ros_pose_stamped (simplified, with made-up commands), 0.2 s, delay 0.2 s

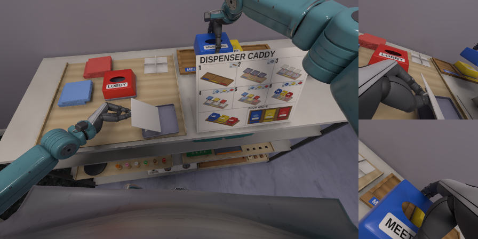R 710 -116 206, 0 0 -100, 99 12 0, 96, tips 16 -23 117, 22 115 120, 4 115 121. L 417 203 99, 29 -85 -44, -94 -34 5, 0, tips 16 -39 124, 18 -52 126, 6 -45 63. Base. Camera 123 3 565, 51 2 -86, 4 -100 0
right_pose: {position: {x: 0.7095, y: -0.1156, z: 0.2058}, orientation: {x: 0.665, y: 0.747, z: -0.001, w: 0.001}}
right_gripper: {position: 0.0960}
right_thumb: {thumb_x: 0.0159, thumb_y: -0.0231, thumb_z: 0.1172}
right_index: {index_x: 0.0217, index_y: 0.1149, index_z: 0.1195}
right_middle: {middle_x: 0.0042, middle_y: 0.1148, middle_z: 0.1212}
left_pose: {position: {x: 0.4173, y: 0.2035, z: 0.0987}, orientation: {x: 0.704, y: -0.475, z: 0.421, w: 0.319}}
left_gripper: {position: 0.0000}
left_thumb: {thumb_x: 0.0164, thumb_y: -0.0391, thumb_z: 0.1245}
left_index: {index_x: 0.0175, index_y: -0.0520, index_z: 0.1259}
left_middle: {middle_x: 0.0062, middle_y: -0.0453, middle_z: 0.0631}
base: {forward: 0.0000, left: 0.0000, turn_left: 0.000}

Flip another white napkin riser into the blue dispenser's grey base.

right_pose: {position: {x: 0.7095, y: -0.1159, z: 0.2061}, orientation: {x: 0.666, y: 0.746, z: -0.001, w: 0.001}}
right_thumb: {thumb_x: 0.0146, thumb_y: -0.0200, thumb_z: 0.1182}
right_index: {index_x: 0.0206, index_y: 0.1078, index_z: 0.1223}
right_middle: {middle_x: 0.0041, middle_y: 0.1093, middle_z: 0.1229}
left_pose: {position: {x: 0.4253, y: 0.1673, z: 0.0873}, orientation: {x: 0.701, y: -0.473, z: 0.425, w: 0.323}}
left_gripper: {position: 0.0001}
left_thumb: {thumb_x: 0.0188, thumb_y: -0.0476, thumb_z: 0.1218}
left_index: {index_x: 0.0185, index_y: -0.0430, index_z: 0.1227}
left_middle: {middle_x: 0.0062, middle_y: -0.0445, middle_z: 0.0638}
base: {forward: 0.0001, left: 0.0000, turn_left: 0.000}
